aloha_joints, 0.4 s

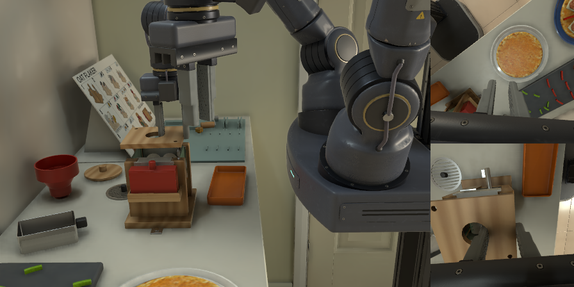R joints -30 46 12 90 -27 61 -34, 421 59 1018, -1 0 -100, -100 0 1, 39. L joints -3 -4 -14 106 -22 75 -45, 341 349 1142, 0 0 -100, 64 77 0, 19. Torso joints 578. Base. Camera 288 909 1304, 5 -94 -34, -100 -4 -4
[-0.055, -0.064, -0.240, 1.842, -0.376, 1.311, -0.785, 0.17, -0.518, 0.795, 0.216, 1.579, -0.478, 1.068, -0.588, 0.36, 0.578, 0.000, 0.000, 0.000]

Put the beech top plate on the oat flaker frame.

[-0.055, -0.063, -0.240, 1.842, -0.376, 1.311, -0.785, 0.17, -0.525, 0.798, 0.209, 1.599, -0.488, 1.045, -0.572, 0.34, 0.578, 0.000, 0.000, 0.000]
